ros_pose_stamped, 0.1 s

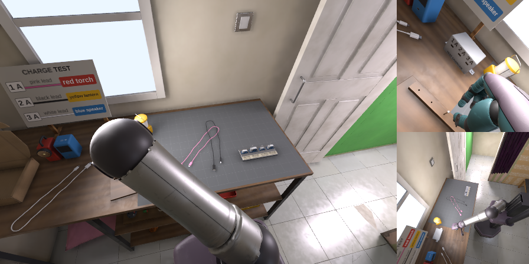R 546 315 87, 0 0 -100, 96 27 0, 3, tips 15 34 124, 16 60 126, 7 44 74, -10 41 66, -22 40 59. Base. Camera 19 135 808, 65 -18 -74, -26 -97 0
pose: {position: {x: 0.5458, y: 0.3151, z: 0.0873}, orientation: {x: 0.604, y: 0.797, z: 0.000, w: 0.002}}
gripper: {position: 0.0034}
thumb: {thumb_x: 0.0150, thumb_y: 0.0335, thumb_z: 0.1243}
index: {index_x: 0.0157, index_y: 0.0601, index_z: 0.1256}
middle: {middle_x: 0.0065, middle_y: 0.0438, middle_z: 0.0738}
ring: {ring_x: -0.0100, ring_y: 0.0406, ring_z: 0.0659}
little: {little_x: -0.0217, little_y: 0.0396, little_z: 0.0591}
base: {forward: 0.0000, left: 0.0000, turn_left: 0.000}

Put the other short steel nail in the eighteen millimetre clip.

pose: {position: {x: 0.5458, y: 0.3166, z: 0.0784}, orientation: {x: 0.604, y: 0.797, z: 0.000, w: 0.003}}
thumb: {thumb_x: 0.0150, thumb_y: 0.0333, thumb_z: 0.1244}
index: {index_x: 0.0158, index_y: 0.0606, index_z: 0.1257}
middle: {middle_x: 0.0065, middle_y: 0.0437, middle_z: 0.0738}
ring: {ring_x: -0.0100, ring_y: 0.0407, ring_z: 0.0660}
little: {little_x: -0.0215, little_y: 0.0395, little_z: 0.0586}
